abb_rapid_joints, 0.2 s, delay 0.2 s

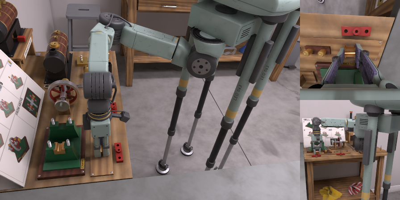R joints 57 100 -84 111 -79 92 -95, 685 -4 27, 0 0 -100, 51 86 0, 28. Torso joints 592. Base. Camera 955 425 666, -56 -51 -65, -73 68 9
MoveAbsJ [56.9,100.0,-84.4,110.9,-78.7,91.6,-94.6], vmax, fine, tool0;
g_MoveTo 28.1;
Set_torso [591.5];
Set_base [0.0,0.0,0.0];

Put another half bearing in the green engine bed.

MoveAbsJ [57.1,102.3,-81.3,108.8,-75.6,94.1,-96.0], vmax, fine, tool0;
g_MoveTo 0.0;
Set_base [0.0,-0.1,0.0];
